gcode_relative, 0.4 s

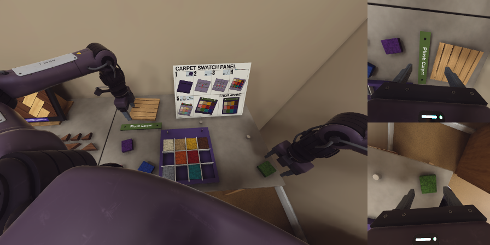R 415 -282 898, 0 -1 -100, -69 -72 0, 75. L 411 444 941, 0 0 -100, 90 44 0, 85. Base. Head 22 55. Camera 122 28 1436, 54 21 -82, 37 -93 0

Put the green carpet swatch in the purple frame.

T1 G91 G1 X-0.2 Y0.2 Z-4.7
